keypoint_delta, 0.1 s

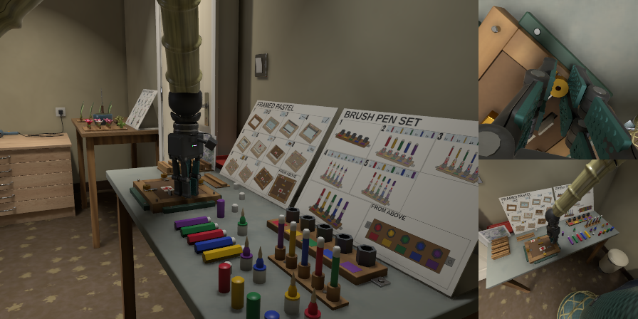R -133 273 918, 0 100 0, -58 0 -81, 16. Camera 1124, 0 21 98, 100 -2 0

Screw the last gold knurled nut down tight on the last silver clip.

R499500500509500512492500487
